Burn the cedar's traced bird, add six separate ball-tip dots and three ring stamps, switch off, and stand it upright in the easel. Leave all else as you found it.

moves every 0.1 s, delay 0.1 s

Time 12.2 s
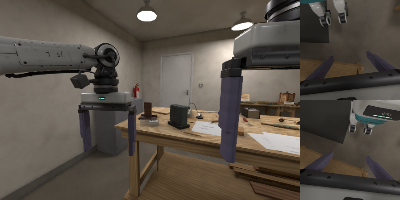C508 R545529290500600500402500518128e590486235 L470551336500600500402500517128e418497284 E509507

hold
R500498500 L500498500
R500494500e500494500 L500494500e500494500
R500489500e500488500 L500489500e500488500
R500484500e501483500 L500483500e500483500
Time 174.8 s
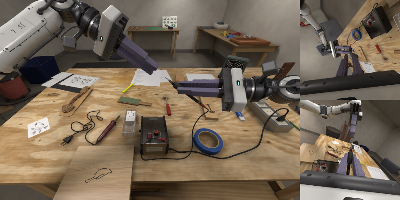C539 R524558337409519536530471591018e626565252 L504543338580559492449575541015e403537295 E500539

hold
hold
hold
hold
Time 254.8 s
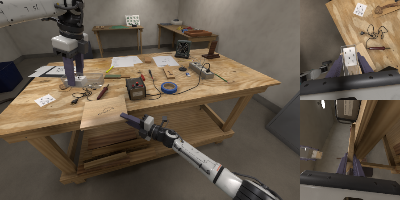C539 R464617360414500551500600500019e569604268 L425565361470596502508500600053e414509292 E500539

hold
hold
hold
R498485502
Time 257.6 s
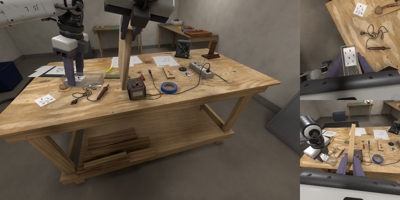C539 R482524349471563572595512527019e573490280 L425565361470595502508500600053e414509292 E500539

R494511464496495486500e480488492
R497507481498497492500e487492494
R499502494e494497499
hold
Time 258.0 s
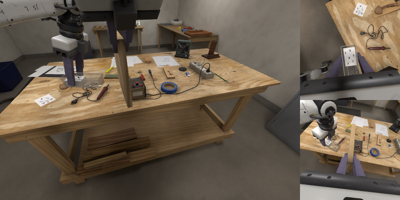C539 R480528339478571567595500532019e568486278 L425565361470596502508500600053e414509292 E500539

hold
hold
R500499500501501500500 B503500497
B507500492
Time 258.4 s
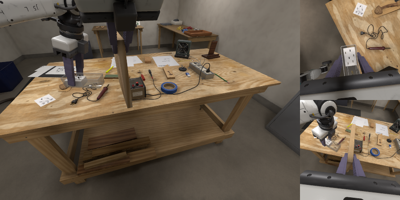C539 R480528339478571567595500531019e568486278 L425565361470596502508500600053e414509292 E500539

B512500485
B517500479
R501499501 L501500501 B522499473
B526499468
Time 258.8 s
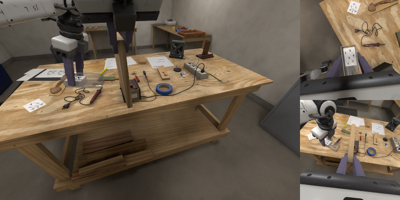C539 R480528340479571567595500531019e567486277 L425565362471596502508500600053e413509290 E500539

B531499463
L501500500 B535499457
R501499501 B539498452
B543498447
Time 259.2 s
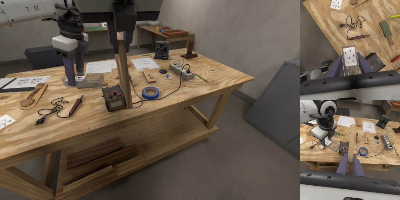C539 R480528340479571567595500531019e567486277 L425565361470596502508500600053e413509288 E500539

B547498443
L501500501 B550497438
B553496434
B556496431
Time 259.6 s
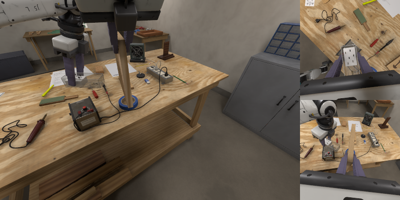C539 R480528340479571567595500531019e568486278 L425565362471596502508500600053e415509292 E500539

B559496428
B562496425
R501499500 B564496422
B565495420
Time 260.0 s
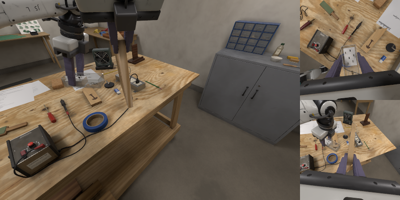C539 R480528340479571567595500531019e566486276 L425566361471596502508501600053e412509286 E500539

L502499500 B566495418
B567495417
B568495417
B568495417
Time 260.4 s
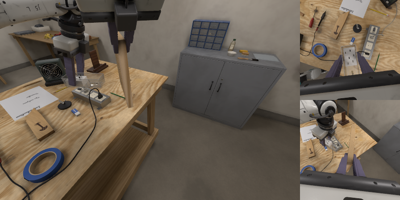C539 R481528340478571567595500531019e568486278 L426565362470596502508501600053e415509292 E500539

B568494416
B568494416
B567495418
B565495419
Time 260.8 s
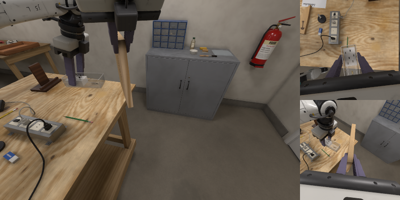C539 R480528340478571567595500531019e568486277 L425565361470595502508501600053e415509292 E500539

B564495421
R501498499500500501500 L501499499501501500500 B563496423
B561496426
R500499499501500500500 B558496429
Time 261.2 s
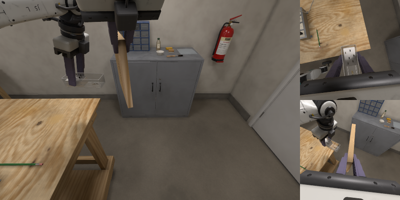C539 R481528340478572566595501531019e568487278 L426566361470595502508500600053e414509292 E500539

B555497432
B552497435
L499499499 B549497440
B545497444
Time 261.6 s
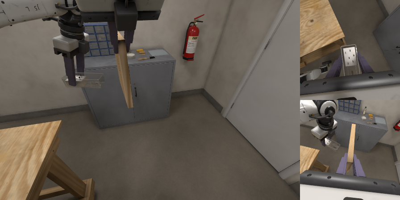C539 R480528339478571567595500531019e568486277 L425565361470595502508500600053e414509292 E500539

B541498449
B538499454
R499498499 B534499459
B529499464
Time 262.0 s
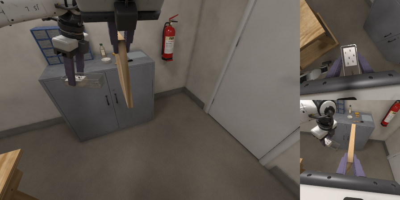C539 R480528340478571567595500531019e568486277 L425565361470595502508500600053e414509292 E500539

B524499470
L500499498 B520500476
B515500482
L498500499500499500500 B510500487
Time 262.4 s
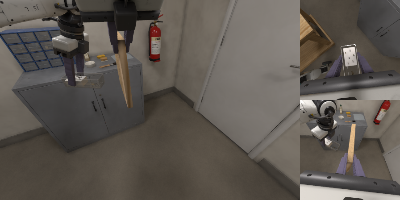C539 R480528340478571567595500531019e568486278 L425565361470595502508500600053e414509292 E500539

R499498499 B505500493
R499498498 B503500500
B506500506
B513500512
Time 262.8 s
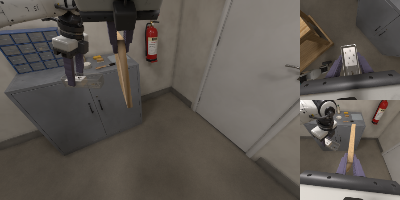C539 R480528339478571567595500531019e567487278 L425565361470595502508500600053e414509292 E500539

B520500519
B527501525
R499500501 L499500500 B533501531
B539501536
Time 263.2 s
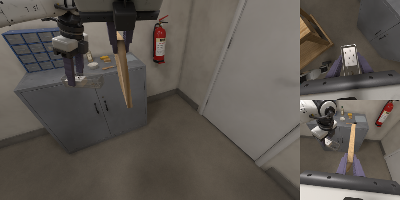C539 R480528339478571567595500531019e567487278 L425565361470595502508500600053e413509292 E500539

L499500500 B544502541
B549502546
B554502551
R499499500 L499500500 B558503555
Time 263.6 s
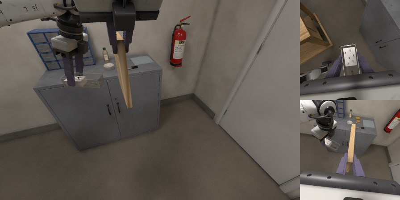C539 R480528340478571567595500531019e568487273 L424565361470595502508500600053e415509290 E500539

B562504559
B565504562
L499501500 B567504564
R499499500 B569504565
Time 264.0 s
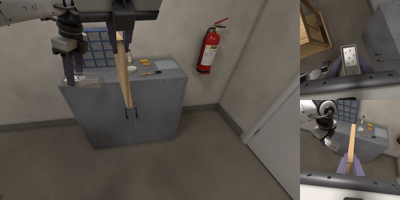C539 R480528339478571567595500531019e567486278 L424565361470595502508500600053e413509292 E500539

B570504567
B571505568
B571505568
B570504567
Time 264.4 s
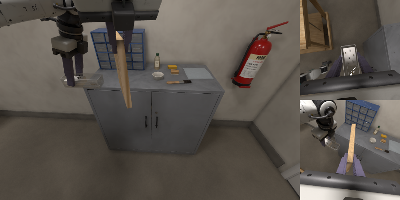C539 R480528339478571567595500531019e567486278 L424565361470595502508500600053e413509292 E500539

B569504565
L500499499 B567504563
B565504561
B562503559
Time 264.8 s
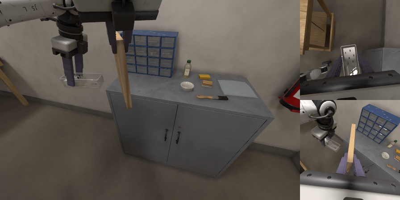C539 R480528339478571567595500531019e568486273 L424565361470595502508500600053e415509290 E500539

B558503555
B553503551
B548502546
R500498499 L500499499 B543501541
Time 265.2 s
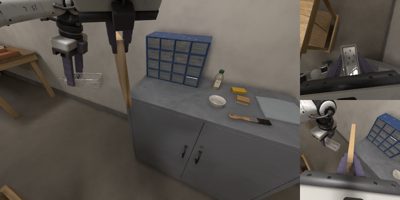C539 R480528339478571567595500531019e568486274 L424566361470596502508500600053e414509290 E500539

B538501536
B532501531
B526501525
L501499499 B519500518
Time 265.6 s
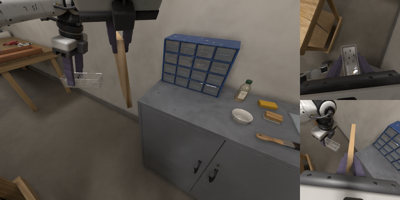C539 R480528340478571567595500531019e567486278 L424565361470595502508500600053e413509291 E500539

R502498498 B513500512
hold
R501498499
L500499499
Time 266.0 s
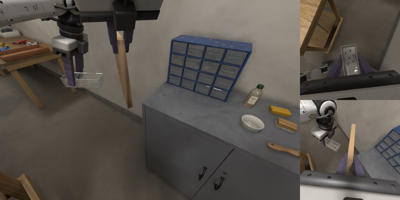C539 R480528339478571567595500531019e568487278 L425565361470595502508500600053e414509292 E500539

hold
R500499501501500500500
hold
hold
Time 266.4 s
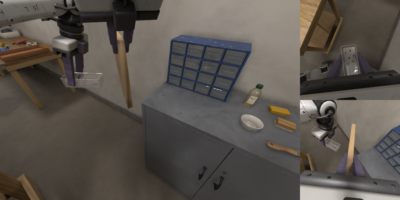C539 R480528340479571567595500531019e567487278 L425565361470595502508500600053e414509292 E500539

hold
B504500505
B513500515
B524501529
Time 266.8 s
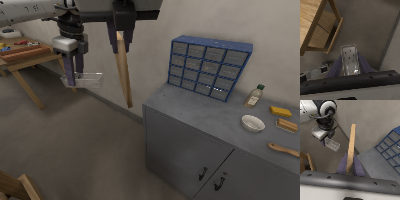C539 R480527340478571567595500531019e568487276 L425565362470595503508500600053e414509292 E500539

L498502502 B535501542
R498501502 B545502554
L498501500 B552503563
B557504569
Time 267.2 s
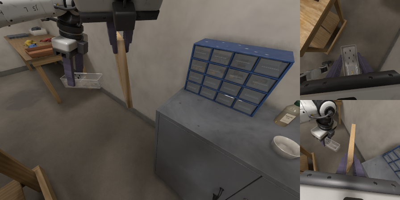C539 R480528340478571567595500531019e567487278 L424565361470595502508500600053e413509292 E500539

R498499500 B560504572
B561504573
B559504571
L500499499 B555503566
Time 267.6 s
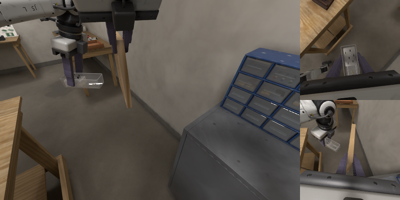C539 R480528339478571567595500531019e567486278 L424566361470595502508500600053e413509291 E500539

B549503559
B541502550
B531501538
R501498498 L501499499 B520501525
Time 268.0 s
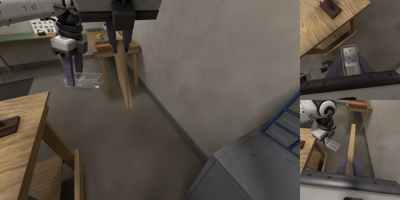C539 R480528339479571567595500531019e568486275 L424566361471596502508500600053e414509291 E500539

R502498498501500500500 B509501511
R502498498 L502498499 B505500504
B509500507
B518500514
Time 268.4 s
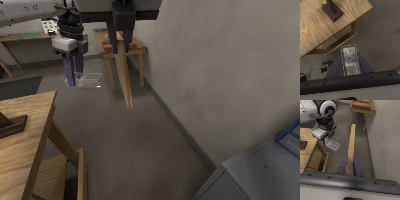C539 R480527340479571567595500531019e567487277 L425565362470595503508500600053e414509292 E500539

L499502502 B527500521
L498502501 B535500527
B543501533
R499499500 B549502538
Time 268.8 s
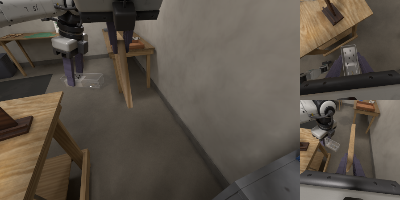C539 R480528340479571567595500531019e567487278 L424565361470595502508500600053e413509292 E500539

B554502542
B559502546
B563503549
L500500500 B566504551
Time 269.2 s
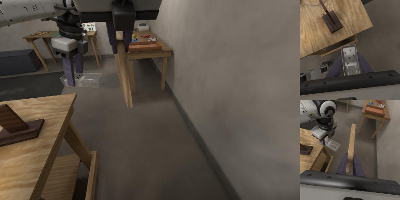C539 R480528339479571567595500531019e567487278 L424565361470595502508500600053e413509292 E500539

B568504553
B569503554
B569503554
B568503553
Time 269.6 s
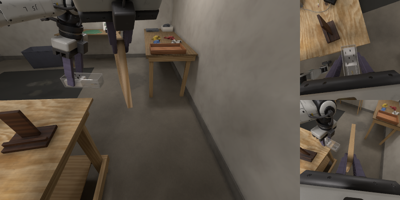C539 R480528339479571567595500531019e567486278 L424565361470595502508500600053e413509292 E500539

L499500499 B566503552
B563503549
B559503546
B554503542
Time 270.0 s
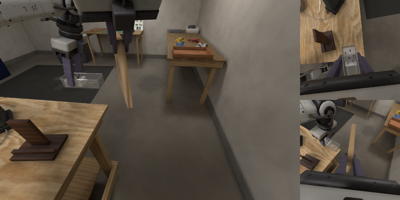C539 R480528339479572567595500531019e567486278 L424566361470595502508500600053e413509291 E500539

B548502538
B542501533
L501499499 B535500527
B527500521
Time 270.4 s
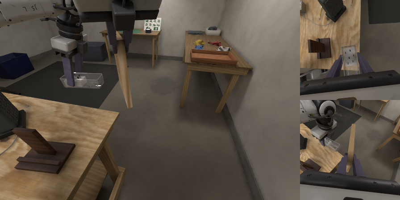C539 R480528339479572567595500531019e567486278 L424566361470596502508500600053e413509291 E500539

R501498499 B519501515
L501498499 B510501508
R501498498501500500500 B504500506
R501498498 B503499515
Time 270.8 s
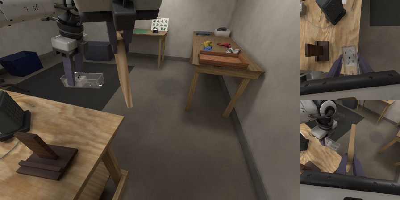C539 R480528339479572567595499531019e567487278 L425565361470595502508500600053e414509292 E500539

B506500532
L498501500 B509501548
R496500501 L496502500 B512501556
B512500556
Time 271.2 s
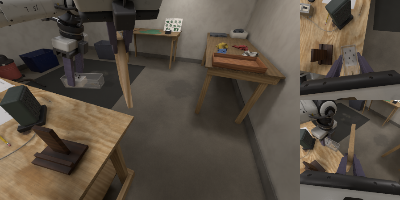C539 R480528340479572567595499531019e567487278 L424566361470595502507500600053e413509292 E500539

B510500548
R502498499 B506500532
B502500513
R503498499 L502499500
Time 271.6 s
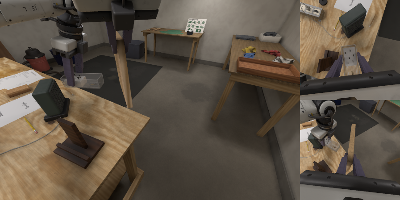C539 R480528339479572567595499531019e567486278 L424566361471596502508500600053e413509292 E500539

hold
R501499500 L501499500
hold
hold
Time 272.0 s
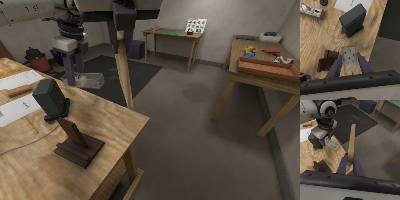C539 R480528339479572567595499531019e567487278 L425565361470595502508500600053e414509292 E500539

hold
R500499500501500501500
R500499500
hold
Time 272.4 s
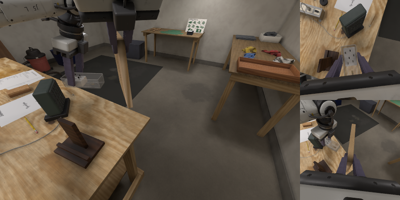C539 R480528340479571567595500531019e567487278 L425565361470595502508500600053e414509292 E500539

L500502500
L500513500
L499526501
L498539501
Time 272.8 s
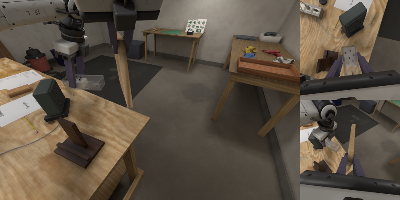C539 R480528340479571567595500531019e567487278 L424571362470595502508500600053e412511293 E500539

L498548501
L497552502500499500500
L498553502
L499551501
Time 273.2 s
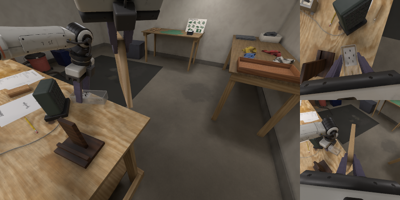C539 R480528340479571567595500531019e568487278 L424594362470595501506501600053e410521295 E500539

L499546501501500499500
L499538501
L500531500
L501522500
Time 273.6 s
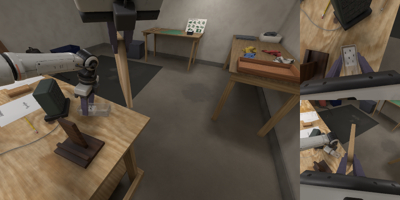C539 R480528340479571567595500531019e568487278 L423611363471596502506500600053e409529297 E500539

L501514500500500500500
L500507500
hold
hold
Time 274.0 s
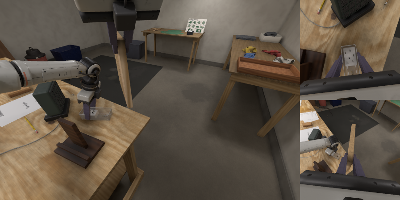C539 R480528340479571567595500531019e567487278 L423615363471596502506500600053e409531297 E500539

L500500499500500500512
hold
hold
hold
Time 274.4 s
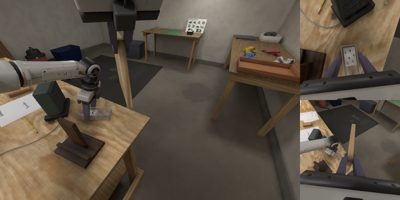C539 R480528340479571567595500531019e567487278 L423615363471596502506500600065e409531297 E500539

hold
hold
L500497500
L500483500
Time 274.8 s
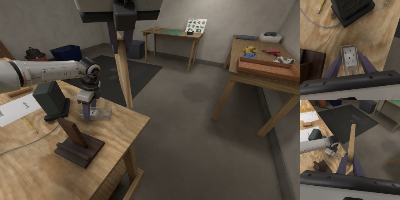C539 R480528340479571567595500531019e567487278 L423615363471596502506500600065e409531297 E500539

L499466499
R500499499 L496451496500499500500e497473494
L493444492500498500500
L488441487500497500500
